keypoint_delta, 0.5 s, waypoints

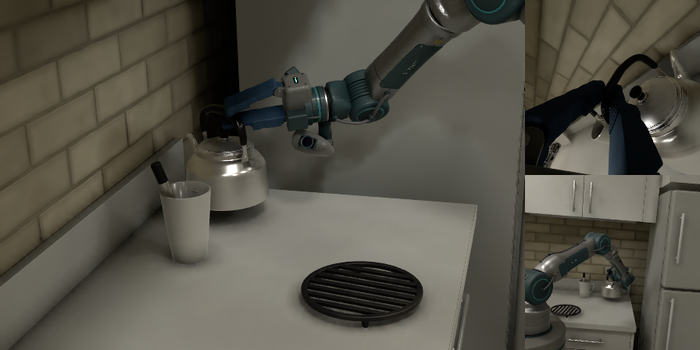R -76 434 1480, -99 9 -13, 4 93 38, 14. Camera 625, -1 34 94, 100 3 0

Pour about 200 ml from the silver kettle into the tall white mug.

R560470446506520484505494472
